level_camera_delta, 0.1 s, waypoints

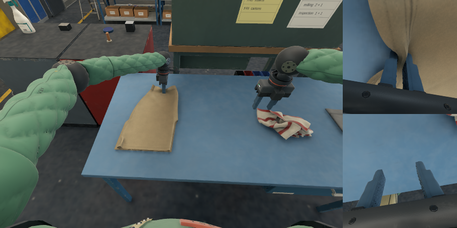R 375 489 444, 0 100 -1, 100 0 -4, 50. L -50 706 778, -1 98 -18, -4 -18 -98, 10. Base. Head 0 50. Camera 1522, 0 77 64, 100 0 0

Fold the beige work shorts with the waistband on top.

R501500500 L500496498500500500497 B500500500 E501499
